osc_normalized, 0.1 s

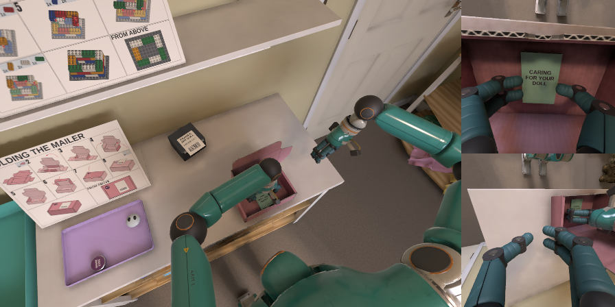R 420 -320 160, -2 34 -94, -2 94 34, 15, tips 0 -17 146, 12 15 146, -12 15 146. L 419 -101 10, -1 0 -100, -1 100 0, 47, tips 0 35 133, 12 -29 131, -12 -29 131. Base. Camera 185 129 891, 45 -19 -87, -41 -91 -1

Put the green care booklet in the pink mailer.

[0.000, 0.000, 0.000, 0.000, 0.000, 0.000, 0.76, 0.000, 0.000, 0.000, 0.000, 0.000, 0.000, 0.000, 0.000, 0.000, 0.000, 0.000, 0.000, 0.000, 0.000, 0.000, 0.10, 0.000, 0.009, 0.016, 0.000, -0.018, 0.025, 0.000, -0.018, 0.025, 0.000, 0.000, 0.000]
